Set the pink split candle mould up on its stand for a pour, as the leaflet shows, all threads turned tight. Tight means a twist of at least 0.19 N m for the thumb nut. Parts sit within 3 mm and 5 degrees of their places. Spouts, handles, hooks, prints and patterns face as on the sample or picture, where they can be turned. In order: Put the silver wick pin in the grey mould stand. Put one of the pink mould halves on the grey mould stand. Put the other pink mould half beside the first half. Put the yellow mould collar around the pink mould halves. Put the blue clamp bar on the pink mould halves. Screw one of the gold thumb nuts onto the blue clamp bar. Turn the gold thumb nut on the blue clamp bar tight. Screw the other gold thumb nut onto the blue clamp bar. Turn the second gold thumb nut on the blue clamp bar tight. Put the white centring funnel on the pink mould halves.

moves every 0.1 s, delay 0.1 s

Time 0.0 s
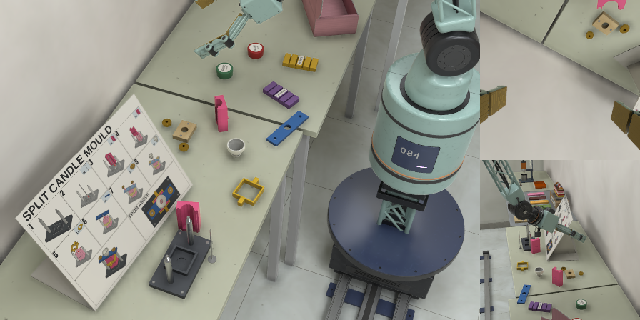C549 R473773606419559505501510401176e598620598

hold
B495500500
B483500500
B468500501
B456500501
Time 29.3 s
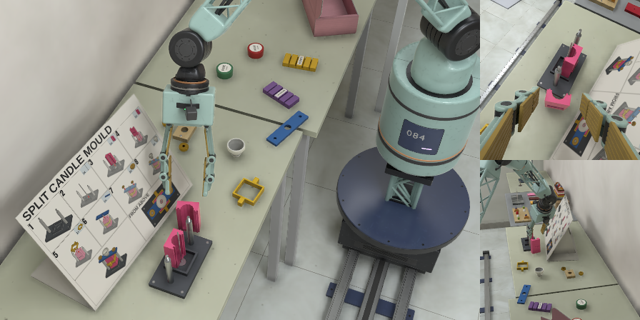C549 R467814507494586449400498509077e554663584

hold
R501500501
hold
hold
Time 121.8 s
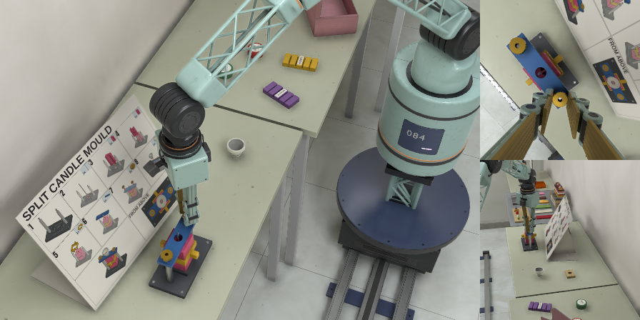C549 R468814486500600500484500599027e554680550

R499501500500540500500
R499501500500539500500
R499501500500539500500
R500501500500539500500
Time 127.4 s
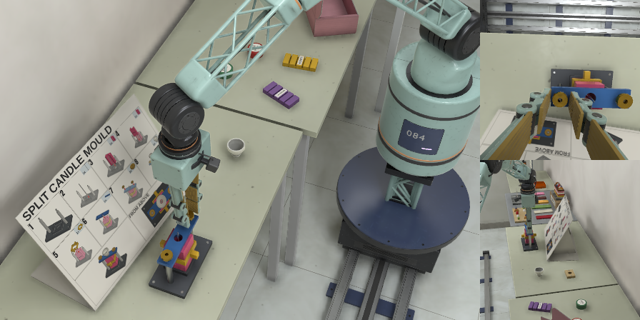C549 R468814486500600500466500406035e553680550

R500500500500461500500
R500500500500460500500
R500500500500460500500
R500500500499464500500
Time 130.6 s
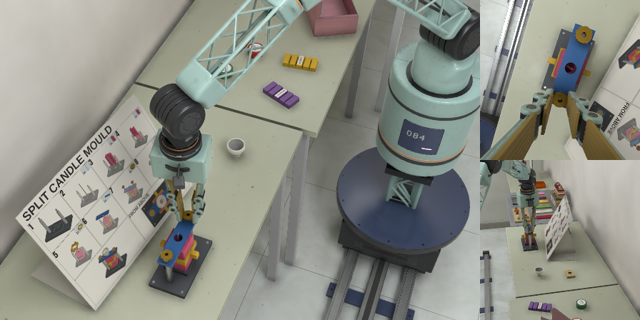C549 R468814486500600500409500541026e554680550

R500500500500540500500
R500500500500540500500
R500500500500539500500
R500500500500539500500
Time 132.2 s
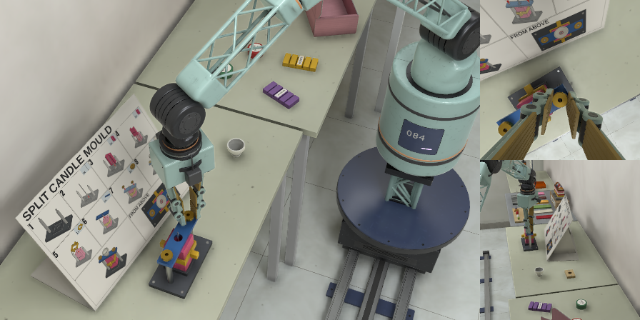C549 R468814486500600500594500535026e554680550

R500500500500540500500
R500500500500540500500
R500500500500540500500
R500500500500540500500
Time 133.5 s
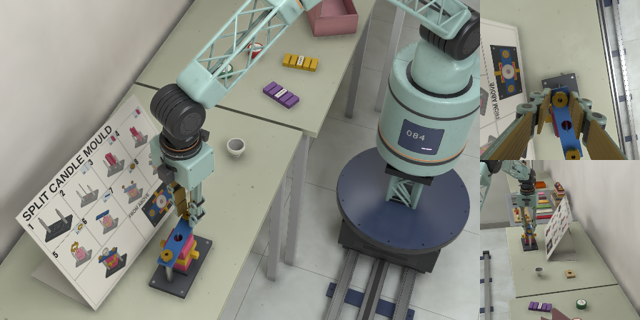C549 R468814486500600500579500439035e554680550

R500500500500460500500
R500500500500460500500
R500500500500460500500
R500500500500460500500
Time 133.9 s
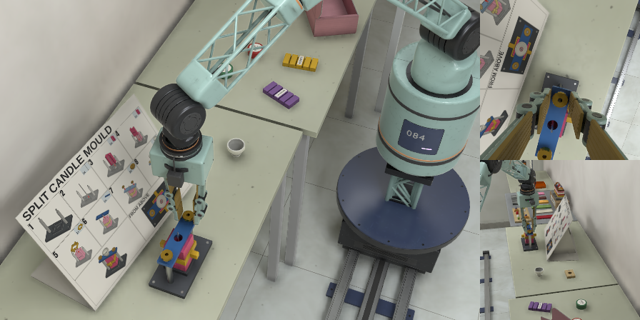C549 R468814486500600500599500488035e554680550

R500500500500461500500
R500500500500461500500
R500500500500460500500
R500500500500460500500
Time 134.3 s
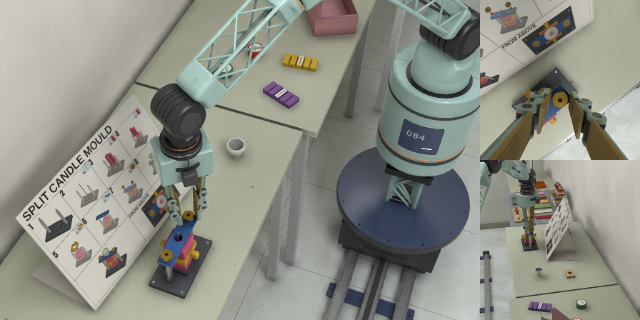C549 R468814486500600500589500547035e554680550

R500500500500460500500
R500500500500461500500
R500500500501461500500
R500500500501460500500
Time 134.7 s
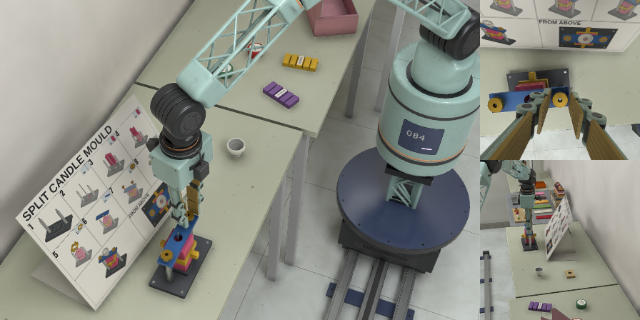C549 R468814486500600500539500592035e554680550

R500500500500460500500
R500500500500461500500
R500500500500461500500
R500500499500460500500
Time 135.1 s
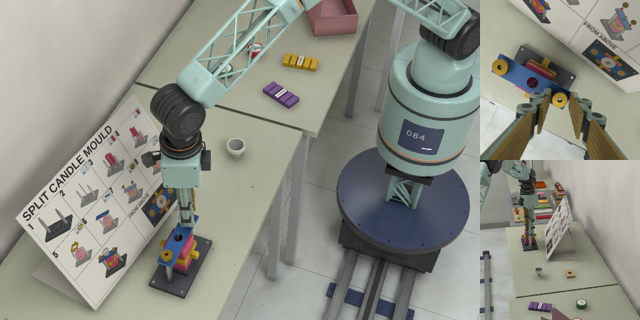C549 R468814486500600500487500599035e554680550

R500500500500460500500
R500500500500460500500
R500500500500461500500
R500500500500461500500
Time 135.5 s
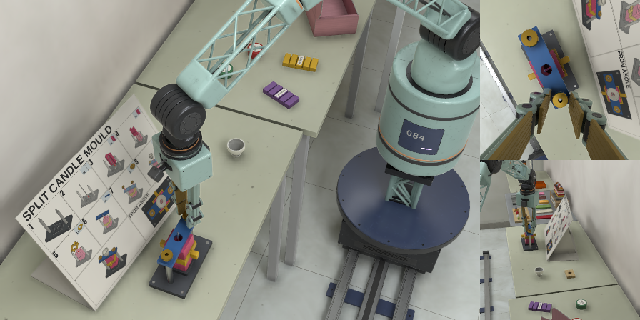C549 R468814486500600500432500574035e554680550

R500500500500460500500
R500500500500460500500
R500500500500460500500
R500500500500460500500
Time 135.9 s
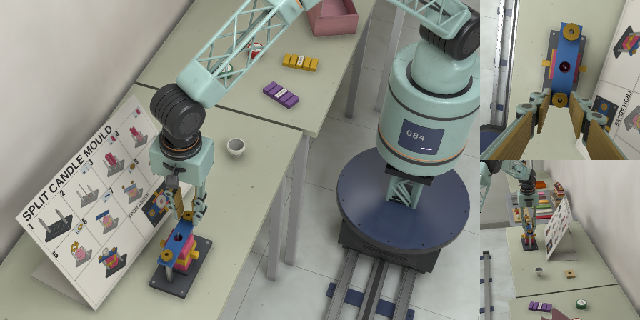C549 R468814486500600500402500522035e554680550

R500500500500461500500
R500500500500461500500
R500500500500460500500
R500500500500460500500
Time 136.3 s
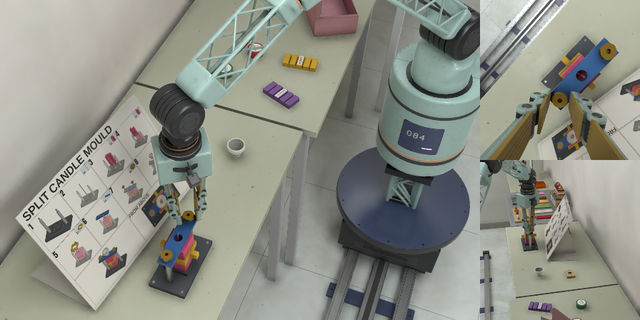C549 R468814486500600500411500455035e554680550

R500500500500461500500
R500500500500461500500
R500500500500460500500
R500500500500460500500
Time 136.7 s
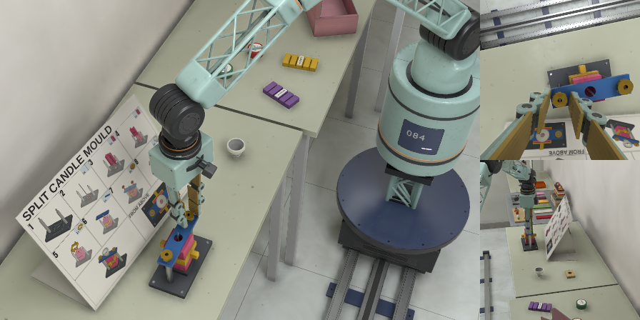C549 R468814486500600500452500412035e553680550

R500500500500461500500
R500500500500461500500
R500500500500460500500
R500500500500460500500
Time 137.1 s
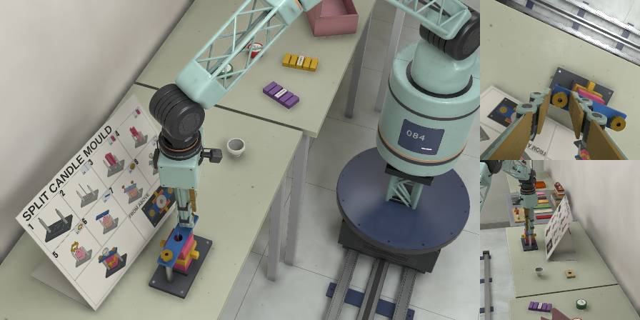C549 R468814486500600500511500401035e553680550

R500500500500463500500
R500500500500477500500
hold
hold
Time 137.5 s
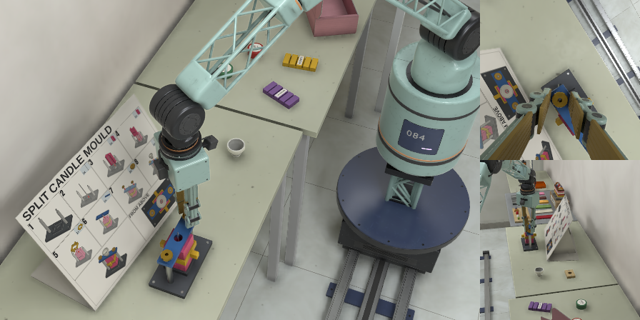C549 R468814486500600500545500411035e554680550

hold
R500500500500500500479
hold
hold
hold
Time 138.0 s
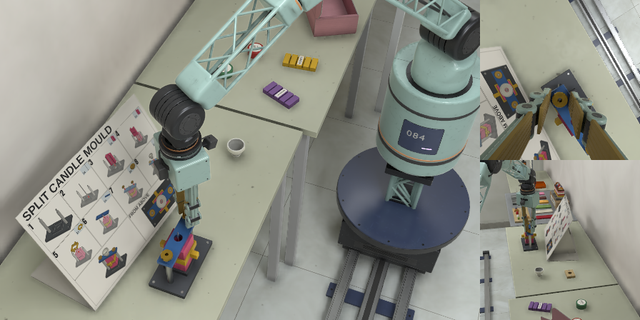C549 R468814486500600500545500411028e553680550

hold
hold
R500500500500510500500
R500500500500526500500
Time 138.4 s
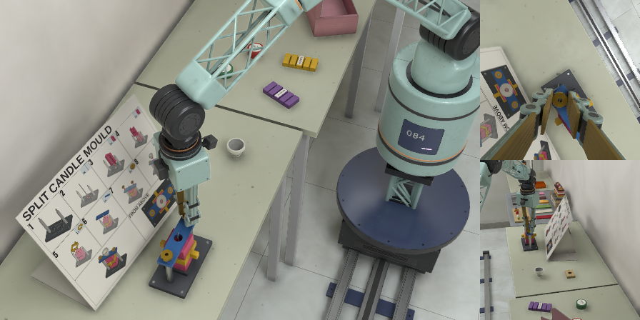C549 R468814486500600500540500408027e553680550

R500500500500536500500
R500500500500539500500
R500500500500540500500
R500500500500540500500
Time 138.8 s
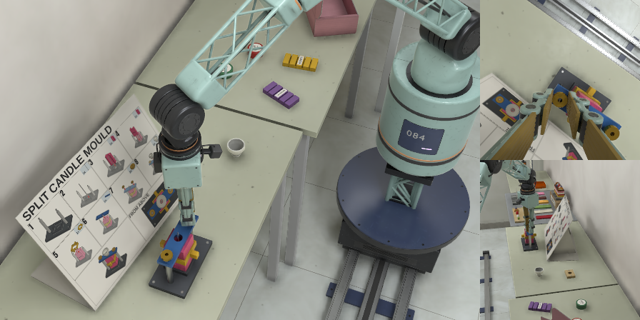C549 R468814486500600500483500401027e553680550

R500500500500539500500
R500500500500539500500
R500500500500540500500
R500500500500540500500
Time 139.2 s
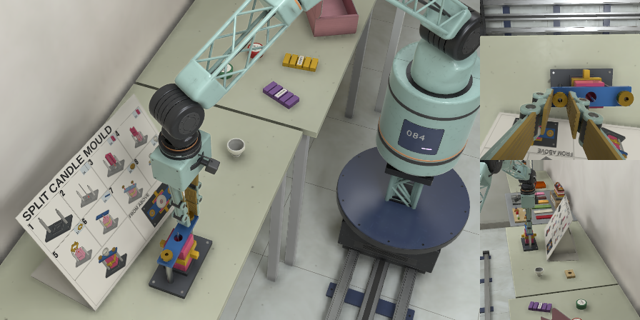C549 R468814486500600500436500423027e553680550

R500500500500540500500
R500500500500539500500
R500500500500539500500
R500500500500540500500
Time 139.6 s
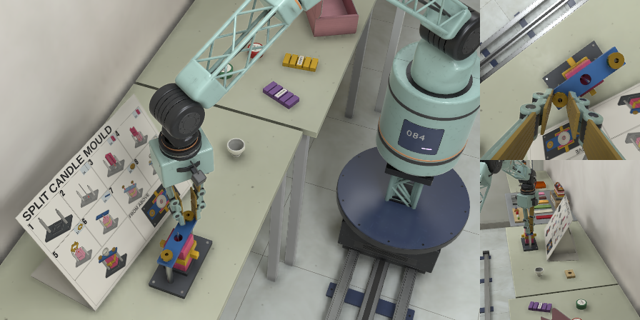C549 R468815486500600500402500481027e553680550

R500500500501540500500
R500500500501539500500
R500500500500539500500
R500500500500540500500
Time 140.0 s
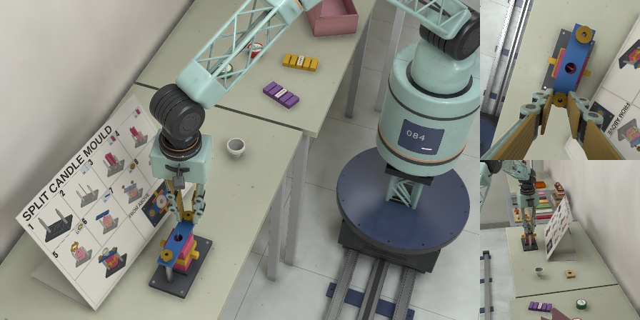C549 R468815486500600500409500541027e554680550

R500500500500540500500
R500500500500540500500
R500500500500540500500
R500500500500540500500
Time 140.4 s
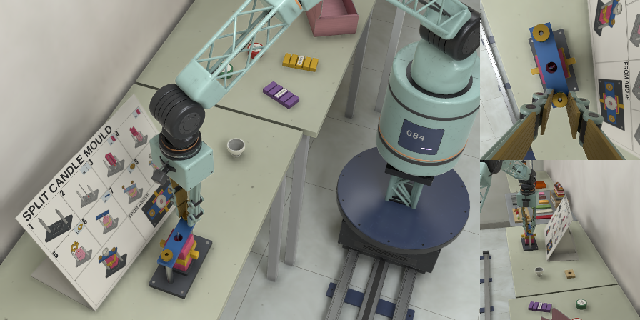C549 R468815486500600500449500586027e554680550

R500500500500539500500
R500500500500539500500
R500500500500540500500
R500500500500540500500
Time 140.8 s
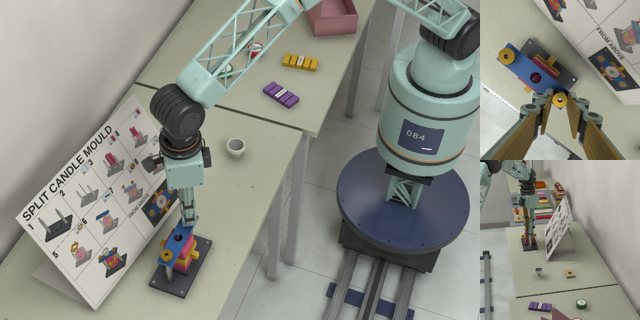C549 R468815486500600500499500600027e554680550

R500500500500539500500
R500500500500539500500
R500500500500540500500
R500500500500540500500
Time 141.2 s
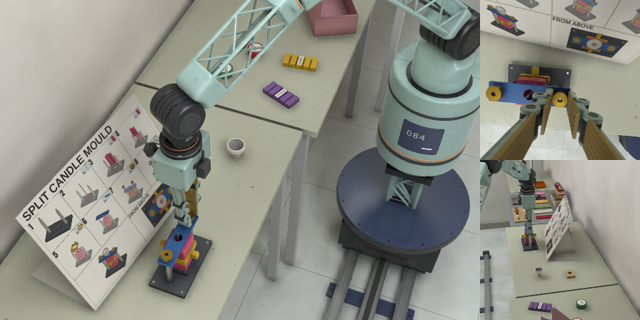C549 R468815486500600500562500578027e554680550

R500500500500540500500
R500500500500540500500
R500500500500539500500
R500500500500539500500
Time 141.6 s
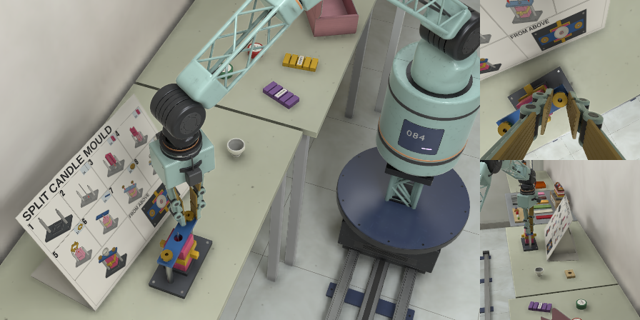C549 R468815486500600500596500529027e554680550

R500500500500540500500
R500500500500540500500
R500500500500540500500
R500500500500540500500
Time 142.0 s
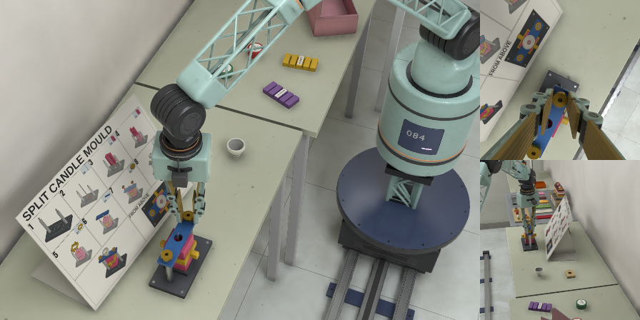C549 R468815486500600500595500468027e554680550

R500500500500539500500
R500500500500530500510
R500500500500515500508
hold
